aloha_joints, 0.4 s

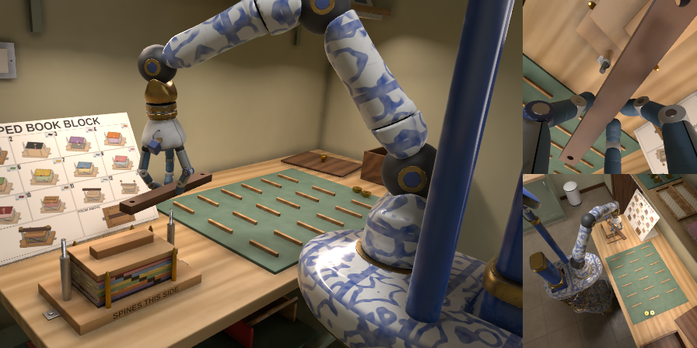R joints -24 30 11 90 -11 65 25, 476 241 179, -1 -11 -99, 97 24 -4, 28, tips 0 -28 147, 14 13 143, -14 13 143. Torso joints 523. Base. Camera -265 772 508, 64 -71 -31, -72 -69 8
[-0.426, 0.526, 0.197, 1.568, -0.195, 1.136, 0.445, 0.20, 0.000, -0.028, 0.147, 0.014, 0.013, 0.143, -0.014, 0.013, 0.143, 0.523, 0.000, 0.000, 0.000]

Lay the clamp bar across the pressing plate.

[-0.613, 0.659, 0.183, 1.333, -0.160, 1.259, 0.771, 0.09, 0.000, -0.012, 0.141, 0.008, 0.004, 0.139, -0.008, 0.004, 0.139, 0.523, 0.000, 0.000, 0.000]
